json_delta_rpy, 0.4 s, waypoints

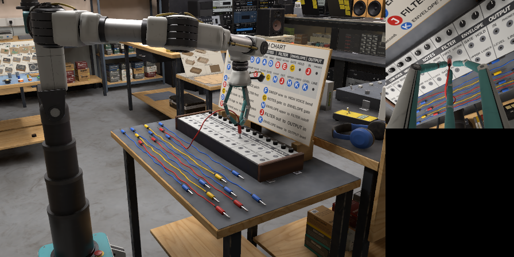R 666 -199 130, 0 0 -100, -80 -60 0, 17, tips 0 -13 200, 13 8 199, -13 8 200. Base. Camera -19 -1447 607, 34 88 -34, 93 -37 -2

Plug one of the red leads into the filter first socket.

{"arm": {"position": {"x": 3.7, "y": -1.7, "z": -6.4}, "grip": 0.02, "thumb": {"thumb_x": 0.0, "thumb_y": 4.7, "thumb_z": 0.1}, "index": {"index_x": -6.2, "index_y": -4.3, "index_z": 0.0}, "middle": {"middle_x": 7.9, "middle_y": -4.8, "middle_z": 0.0}}, "base": {"forward": 0.0, "left": 0.2, "turn_left": 0.0}}
